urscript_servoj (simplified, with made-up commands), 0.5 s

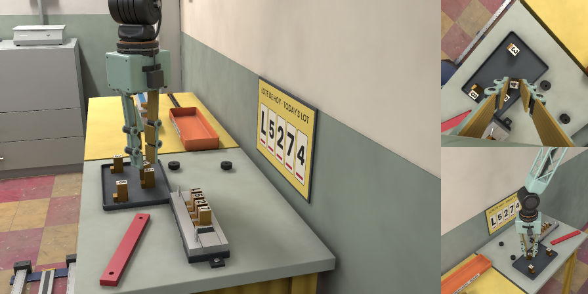R joints 33 45 107 0 28 111, 663 -411 66, 0 0 -100, 57 -82 0, 32. Torso joints 163. Camera -301 -327 443, 90 -25 -35, -27 -96 0
servoj([0.5782, 0.7881, 1.8609, 0.0085, 0.4928, 1.9438])
rq_move(208)
set_torso([0.163])

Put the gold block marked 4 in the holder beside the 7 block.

servoj([0.5794, 0.8025, 1.8651, 0.0092, 0.4714, 1.9421])
